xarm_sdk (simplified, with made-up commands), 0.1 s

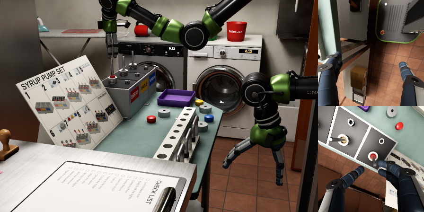R 712 -241 1060, 0 0 -100, -53 85 0, 30, tips 0 -24 145, 12 23 146, -12 24 147. L 130 219 846, 25 0 -97, -97 3 -25, 126, tips 0 75 145, 12 -74 147, -12 -74 147. Base. Camera 181 1076 1340, 23 -91 -34, -97 -24 -1
right.set_servo_cartesian([711.7, -240.6, 1059.8, -179.8, 0.0, -147.8])
right.set_gripper_position(204)
right.move_thumb(0.0, -24.0, 145.3)
right.move_index(11.5, 23.2, 146.5)
right.move_middle(-11.5, 23.5, 146.8)
left.set_servo_cartesian([130.4, 218.6, 845.9, -165.4, 0.4, -91.5])
left.set_gripper_position(850)
left.move_thumb(0.0, 75.2, 145.4)
left.move_index(11.5, -74.0, 146.6)
left.move_middle(-11.5, -74.0, 146.6)
base.move(0.0, 0.0, 0.0)

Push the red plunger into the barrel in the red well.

right.set_servo_cartesian([707.7, -233.9, 1060.0, -179.8, -0.1, -147.8])
right.set_gripper_position(202)
right.move_thumb(0.0, -23.9, 145.1)
right.move_index(11.5, 23.5, 146.5)
right.move_middle(-11.5, 23.4, 146.9)
left.set_servo_cartesian([130.3, 218.7, 845.8, -165.4, 0.4, -91.5])
left.move_index(11.5, -74.1, 146.5)
left.move_middle(-11.5, -74.1, 146.5)
base.move(0.0, 0.1, 0.0)
